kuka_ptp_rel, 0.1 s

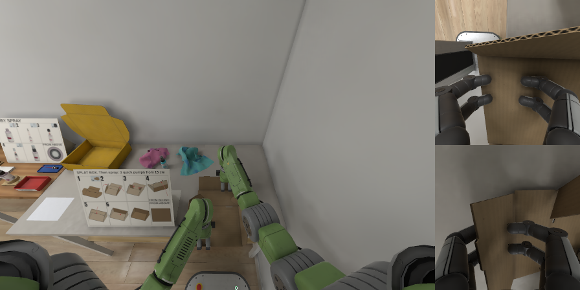R joints -18 19 33 44 136 127 -28, 545 -40 30, -10 -1 -99, -99 -1 10, 4, tips 19 -13 125, 18 7 121, -18 7 121, -18 -11 122. L joints -29 -33 43 93 133 133 -19, 308 61 0, -6 -1 -100, 100 1 -6, 43, tips 18 27 129, 18 -32 131, -18 -33 132, -18 27 129. Torso joints 792. Base. Camera 112 2 783, 72 1 -70, 1 -100 0

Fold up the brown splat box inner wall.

R: PTP_REL {A1 -0.13, A2 -1.50, A3 0.30, A4 1.65, A5 0.48, A6 -0.89, A7 0.73}
R: GRIP(0.0)
R: SET_thumb({thumb_x 0.0, thumb_y 4.3, thumb_z -0.8})
R: SET_index({index_x 0.0, index_y -4.1, index_z -0.3})
R: SET_middle({middle_x 0.0, middle_y -4.1, middle_z -0.3})
R: SET_ring({ring_x 0.0, ring_y 4.6, ring_z -0.3})
L: PTP_REL {A1 0.03, A2 0.04, A3 0.00, A4 -0.05, A5 0.01, A6 0.00, A7 -0.03}
L: GRIP(51.3)
L: SET_thumb({thumb_x 0.0, thumb_y 1.6, thumb_z 0.8})
